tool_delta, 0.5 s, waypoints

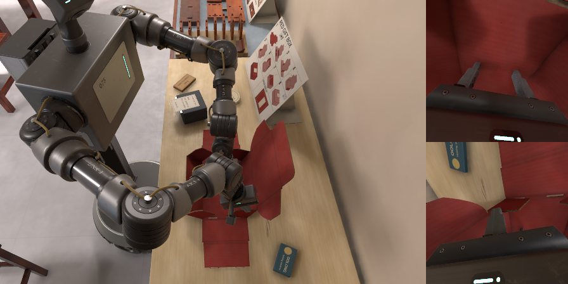R 111 928 384, 36 93 0, -93 36 -3, 0. L 34 1011 510, 1 96 -26, 100 0 3, 70. Base. Camera 1028, 0 82 58, 100 0 0

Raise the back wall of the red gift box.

R502540509502499500500 L503500511500500500500 B500500500
